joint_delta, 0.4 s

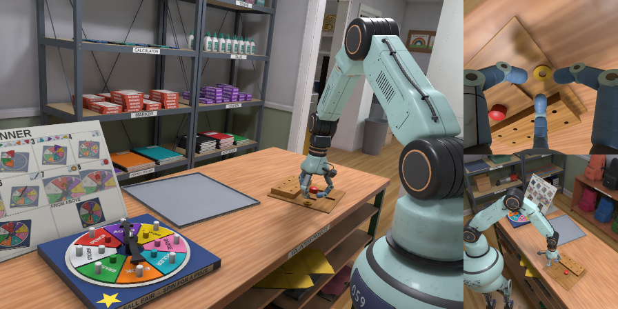R joints 91 45 100 10 35 -80, -24 -520 35, 1 0 -100, 94 -34 1, 37, tips 0 -27 133, 23 13 132, -22 13 133. Torso joints 306. Base. Camera 570 582 502, -26 -93 -27, -97 24 10

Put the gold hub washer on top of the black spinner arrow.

R499507500502492499499t500500500i500500500m500500500
